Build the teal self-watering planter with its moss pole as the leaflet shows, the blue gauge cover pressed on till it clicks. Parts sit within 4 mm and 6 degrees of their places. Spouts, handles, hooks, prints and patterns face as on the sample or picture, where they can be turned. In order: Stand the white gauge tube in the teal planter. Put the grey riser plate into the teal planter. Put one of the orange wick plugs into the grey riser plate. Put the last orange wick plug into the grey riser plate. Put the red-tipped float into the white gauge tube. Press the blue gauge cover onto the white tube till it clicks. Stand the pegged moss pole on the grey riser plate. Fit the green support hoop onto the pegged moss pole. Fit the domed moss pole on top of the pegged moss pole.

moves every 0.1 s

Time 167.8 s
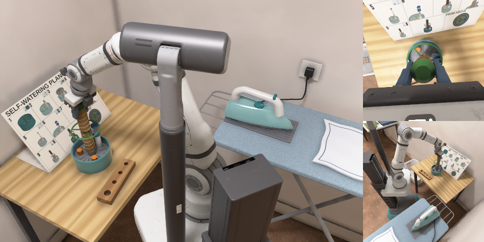C542 R401713497475595518557500582041e482612441

R500511500
R500508500
R500503500
R501500500
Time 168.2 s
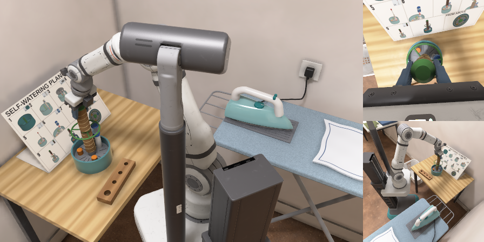C542 R401713497474595518557500582041e482611441

R501499499
hold
hold
R500499500
R500499500499500499510
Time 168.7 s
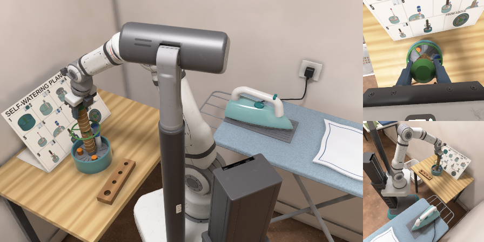C542 R401713497475595518557500582041e482611440

hold
hold
hold
hold
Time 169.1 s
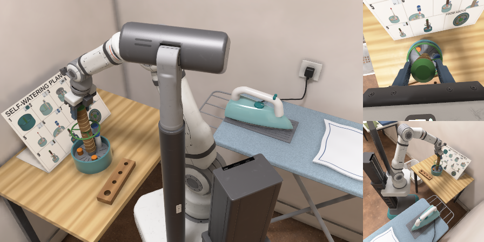C542 R401713497475595517557500582051e482612441

hold
R500495500
R500489500
R500479500
R501471500
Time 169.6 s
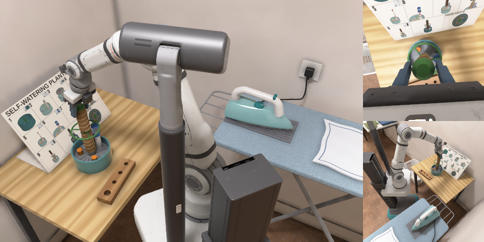C542 R401710497475595517557500582051e483611440

R501466499
R504467497500500500519
R514474490
R526484482
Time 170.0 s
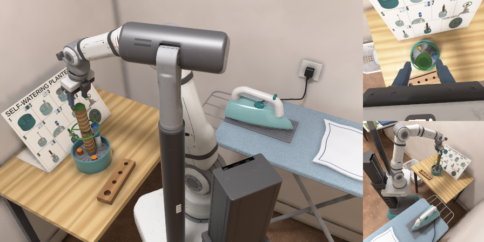C542 R402697496475595517557500582052e490608435

R535491477
R538494475
R537495475
R534495477
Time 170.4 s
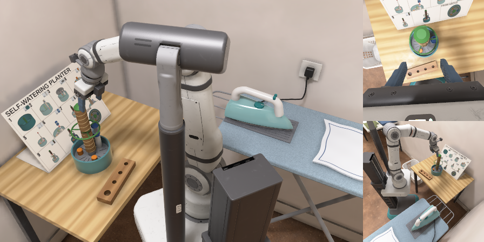C542 R418693486475595517557500582070e504605425

R526496482
R517498489
R508499495
hold
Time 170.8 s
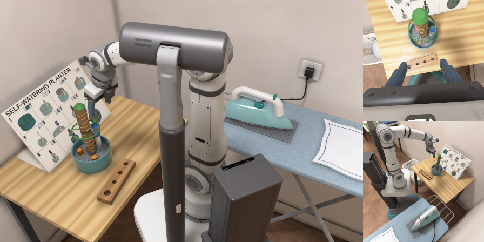C542 R426691480475595517557500582070e512604420

hold
hold
hold
hold
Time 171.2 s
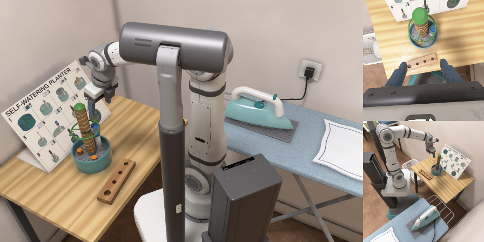C542 R426691480475595517557500582070e512604420

hold
hold
hold
hold
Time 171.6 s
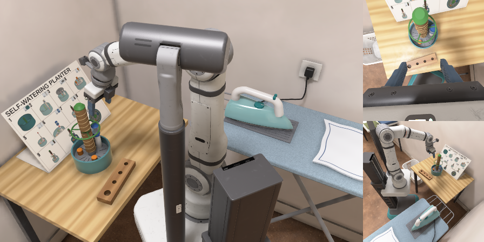C542 R426691480475595517557500582070e512604420

hold
hold
hold
hold
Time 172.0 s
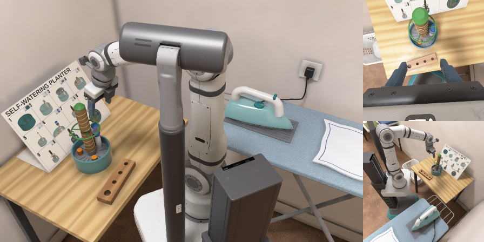C542 R426691480475595517557500582070e512604420

done
